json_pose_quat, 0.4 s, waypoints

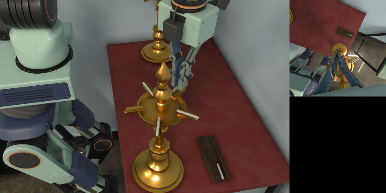R 349 -196 1039, 0 0 -100, 60 -80 0, 5. Base. Camera 193 -650 1466, 12 69 -71, 99 -17 0
{"arm": {"position": [0.349, -0.196, 1.039], "rotation": [0.002, -0.949, -0.315, 0.000], "gripper": 0.005}, "base": [0.000, 0.000, 0.000]}

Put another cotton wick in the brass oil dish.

{"arm": {"position": [0.350, -0.196, 1.022], "gripper": 0.019}}
